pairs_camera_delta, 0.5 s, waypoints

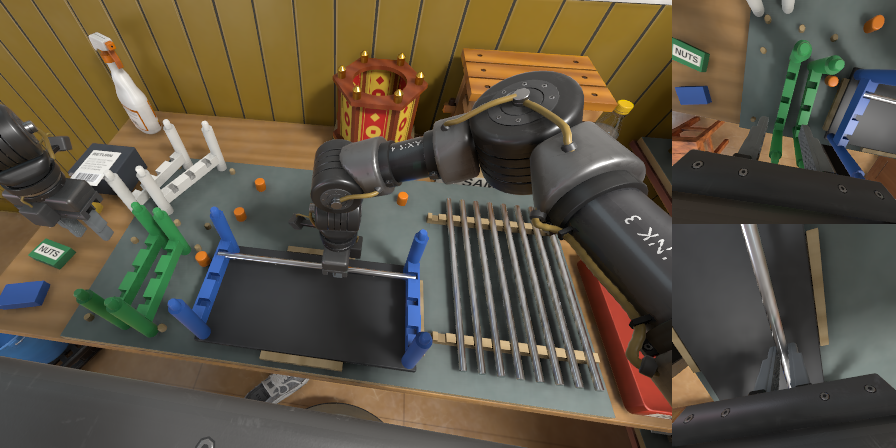R 6 96 702, 1 58 82, 14 -81 57, 13. L -444 13 589, -1 58 82, 99 11 -7, 43. Base. Head 9 54. Camera 717, 0 -58 -81

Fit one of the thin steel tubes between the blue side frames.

R: position x=+1 y=+1 z=+2 rotation rx=-0.5 ry=-0.3 rz=+0.3 grip=+15 | L: position x=+0 y=-1 z=+2 rotation rx=-0.1 ry=+0.0 rz=+0.0 | base forward=+0 left=+0 turn_left=+0.0
